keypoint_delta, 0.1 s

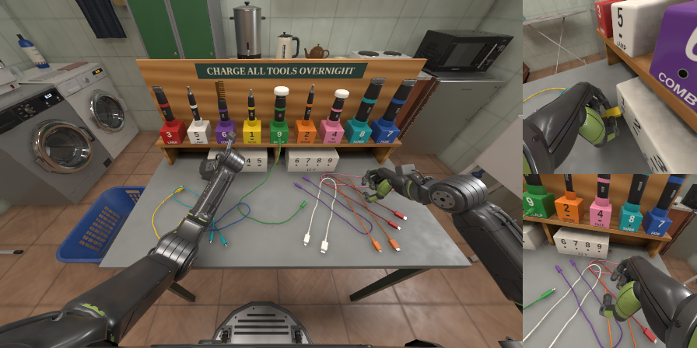R 326 443 354, -43 89 17, 27 -5 96, 17, tips 17 25 106, 17 69 107, 6 44 74, -10 40 66, -21 39 59. L -195 524 522, 0 87 49, 100 3 -6, 6, tips 18 -32 107, 18 -60 109, 6 -45 63, -10 -43 56, -22 -42 51. Base. Head 0 46. Camera 556, 0 72 70, 100 0 0

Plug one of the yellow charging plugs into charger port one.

R500500500501500505499500496t500500499i500500500m500500500r500500500l500500500 L501499502494500501506500500t504477486i505523483m500499499r500500500l500500499 B500500500 E499500
